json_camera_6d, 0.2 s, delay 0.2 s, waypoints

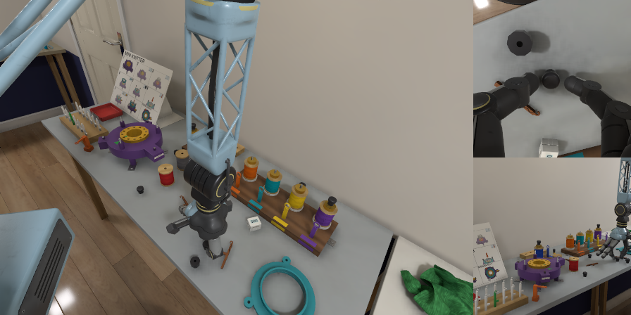R -86 240 666, -11 73 67, -47 -63 62, 31, tips 0 -28 176, 30 125 157, 0 26 178, -30 120 161. Base. Camera 645, 8 -77 -63
{"arm": {"position": [-0.086, 0.240, 0.666], "rotation": [-0.877, 0.242, -0.415, -0.467, -0.634, 0.617], "gripper": 0.031, "thumb": [0.000, -0.028, 0.176], "index": [0.030, 0.125, 0.157], "middle": [0.000, 0.026, 0.178], "ring": [-0.030, 0.120, 0.161]}, "base": [0.000, 0.000, 0.000]}

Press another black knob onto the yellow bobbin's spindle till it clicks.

{"arm": {"position": [-0.086, 0.242, 0.668], "rotation": [-0.878, 0.244, -0.413, -0.466, -0.634, 0.617], "gripper": 0.031, "thumb": [0.000, -0.028, 0.176], "index": [0.030, 0.125, 0.157], "middle": [0.000, 0.025, 0.178], "ring": [-0.030, 0.125, 0.156]}, "base": [0.000, 0.000, -0.001]}
